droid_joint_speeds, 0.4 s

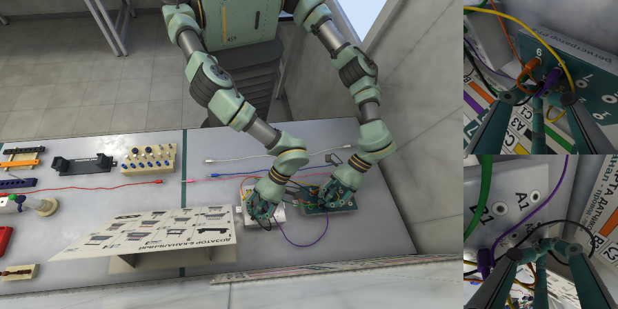R joints 93 -1 -125 52 104 -90 138, 693 -133 93, 38 -49 -78, 48 -62 62, 2, tips 0 4 143, 10 3 145, -10 6 146. L joints 70 22 -66 52 106 -67 -19, 719 115 76, 37 -53 -77, -43 64 -64, 2, tips 0 1 145, 10 -9 148, -6 -10 146. Torso joints 349. Base. Camera 802 -243 777, -44 12 -89, 28 96 0

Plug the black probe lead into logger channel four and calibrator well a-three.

[0.01, 0.01, 0.00, 0.02, 0.01, -0.01, 0.01, 0.93, 0.000, -0.002, -0.001, 0.001, 0.002, -0.002, 0.000, 0.002, -0.001, 0.01, 0.05, 0.00, 0.10, -0.01, 0.00, 0.06, 1.00, 0.000, 0.007, 0.003, 0.006, -0.003, 0.001, -0.002, -0.009, 0.002, 0.000, 0.000, 0.000, 0.000]
